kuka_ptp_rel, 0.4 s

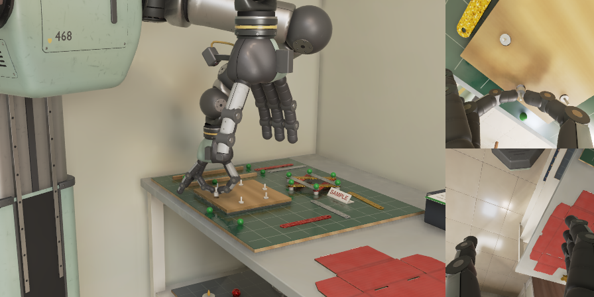R joints 120 11 -113 97 -70 27 85, 513 -21 308, 0 0 -100, 0 100 0, 126, tips 0 -75 145, 23 74 147, 0 74 147, -23 74 147. L joints 81 19 138 137 63 -38 -46, 121 406 37, 0 1 -100, 97 25 0, 7, tips 0 14 129, 23 -96 135, 0 -10 131, -23 -91 138. Torso joints 830. Base. Camera 948 -688 487, -58 78 -24, 81 59 0

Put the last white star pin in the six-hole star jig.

L: PTP_REL {A1 -0.96, A2 -0.40, A3 1.04, A4 -1.27, A5 -0.86, A6 -0.61, A7 1.65}
L: GRIP(0.0)
